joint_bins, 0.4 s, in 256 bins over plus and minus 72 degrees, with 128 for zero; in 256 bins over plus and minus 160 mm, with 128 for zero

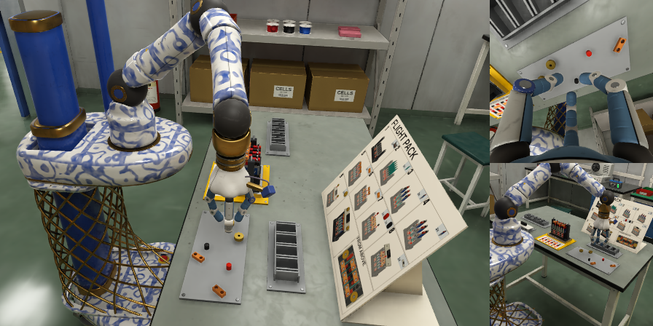R joints 10 47 -57 95 43 64 67, 389 -363 103, -1 1 -100, -83 -56 0, 31, tips 0 -23 146, 20 11 147, -20 12 147. Torso joints 527. Base. Camera 439 -1007 658, -3 85 -53, 100 6 4

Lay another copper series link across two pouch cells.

155 144 140 101 129 132 107 55 128 128 128 128 128 128 128 128 128 128 128 128 128
